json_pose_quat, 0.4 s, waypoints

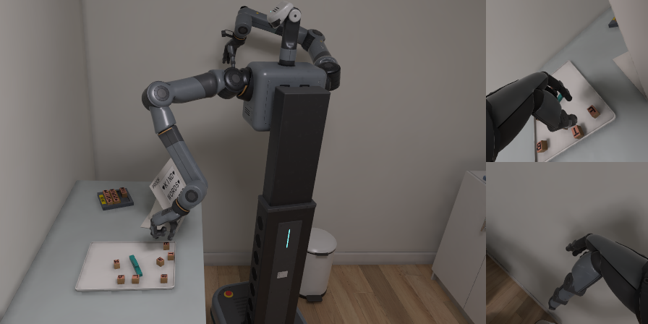R 498 86 551, 0 0 -100, 100 0 0, 96, tips 17 -13 122, 29 106 123, 6 107 125, -18 107 121. L -180 508 82, 1 0 -100, -23 -97 0, 17, tips 17 -23 124, 26 -69 125, 6 -44 75, -13 -40 66. Base. Camera -1386 691 959, 85 -32 -42, -32 -94 8
{"right": {"position": [0.498, 0.086, 0.551], "rotation": [0.000, -0.707, -0.707, 0.000], "gripper": 0.096, "thumb": [0.017, -0.013, 0.122], "index": [0.029, 0.106, 0.123], "middle": [0.006, 0.107, 0.125], "ring": [-0.018, 0.107, 0.121]}, "left": {"position": [-0.180, 0.508, 0.082], "rotation": [0.002, -0.993, 0.118, -0.006], "gripper": 0.017, "thumb": [0.017, -0.023, 0.124], "index": [0.026, -0.069, 0.125], "middle": [0.006, -0.044, 0.075], "ring": [-0.013, -0.040, 0.066]}, "base": [0.000, 0.000, 0.000]}

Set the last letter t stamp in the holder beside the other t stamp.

{"left": {"position": [-0.229, 0.476, 0.065], "rotation": [0.000, -1.000, -0.006, -0.003], "index": [0.025, -0.069, 0.125], "middle": [0.006, -0.044, 0.074], "ring": [-0.013, -0.041, 0.066]}}
